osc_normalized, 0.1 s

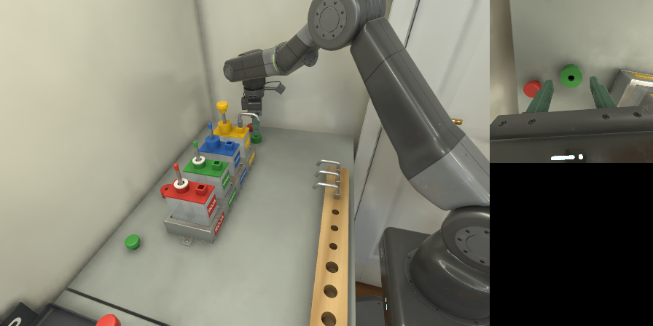R 591 -393 58, 0 0 -100, -27 96 0, 58. Base. Camera 342 376 516, 29 -74 -61, -95 -32 -7

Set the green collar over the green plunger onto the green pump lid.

[0.002, -0.001, -0.032, 0.001, 0.001, 0.043, -0.05, 0.000, 0.000, 0.000]
